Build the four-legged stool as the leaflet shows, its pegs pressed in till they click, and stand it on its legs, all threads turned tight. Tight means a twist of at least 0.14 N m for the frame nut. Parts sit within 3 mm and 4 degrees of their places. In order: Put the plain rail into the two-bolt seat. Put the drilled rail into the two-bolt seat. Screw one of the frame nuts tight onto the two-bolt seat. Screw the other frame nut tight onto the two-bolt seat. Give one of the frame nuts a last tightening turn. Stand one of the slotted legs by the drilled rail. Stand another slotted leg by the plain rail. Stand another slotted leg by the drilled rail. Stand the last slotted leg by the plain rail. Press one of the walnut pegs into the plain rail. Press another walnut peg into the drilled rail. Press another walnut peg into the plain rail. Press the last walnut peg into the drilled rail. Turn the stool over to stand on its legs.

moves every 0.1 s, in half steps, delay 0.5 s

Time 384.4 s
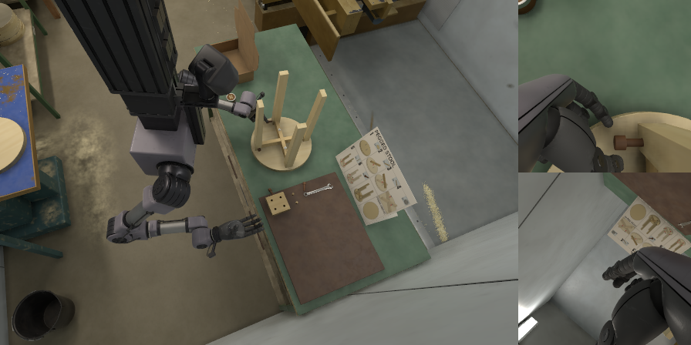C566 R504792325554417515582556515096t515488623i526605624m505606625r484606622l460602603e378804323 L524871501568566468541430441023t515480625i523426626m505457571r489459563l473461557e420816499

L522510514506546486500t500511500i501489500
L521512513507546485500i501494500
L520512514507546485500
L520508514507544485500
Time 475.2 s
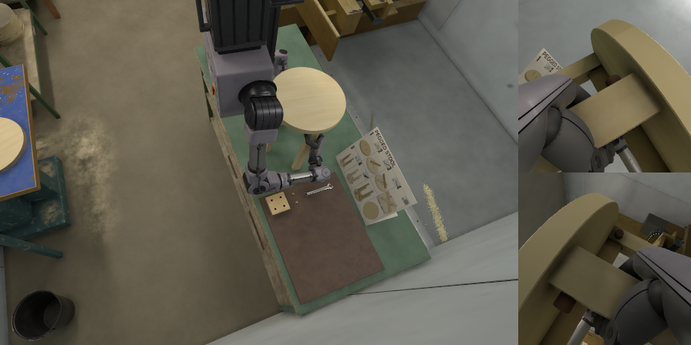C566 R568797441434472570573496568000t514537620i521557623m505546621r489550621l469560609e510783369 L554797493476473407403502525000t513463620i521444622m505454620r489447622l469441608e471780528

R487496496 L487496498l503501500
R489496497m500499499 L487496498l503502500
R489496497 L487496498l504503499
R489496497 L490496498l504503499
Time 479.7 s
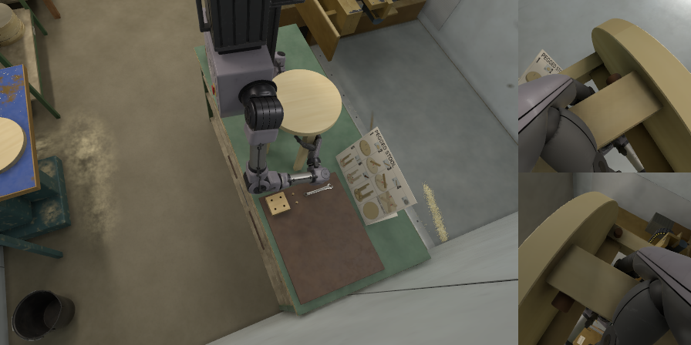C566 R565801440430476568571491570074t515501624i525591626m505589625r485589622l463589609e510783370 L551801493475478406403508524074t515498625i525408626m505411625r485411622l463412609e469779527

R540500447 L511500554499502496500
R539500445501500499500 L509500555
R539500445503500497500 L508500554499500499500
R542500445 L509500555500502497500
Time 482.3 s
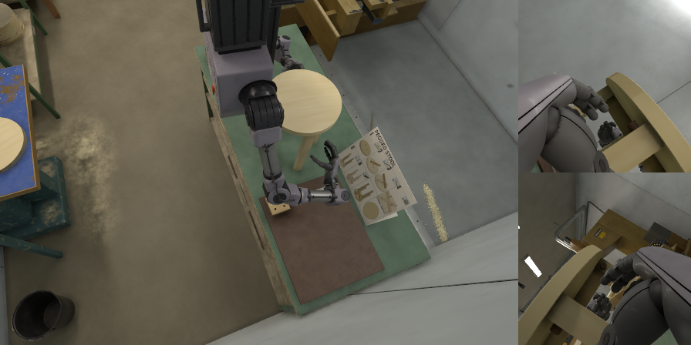C566 R583801416431478569572487568085t515497624i525597626m505597625r485597622l462592608e529777358 L556801523472477407404513525085t515503625i525403625m505403625r485403622l462405606e486774543

hold
hold
hold
hold
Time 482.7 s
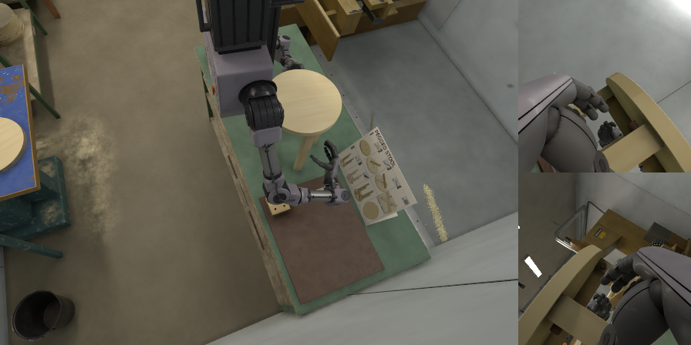C566 R583801416431478569572487568085t515497624i525597626m505597625r485597622l462592608e529777358 L556801523472477407404513525085t515503625i525403625m505403625r485403622l462405606e486774543

done
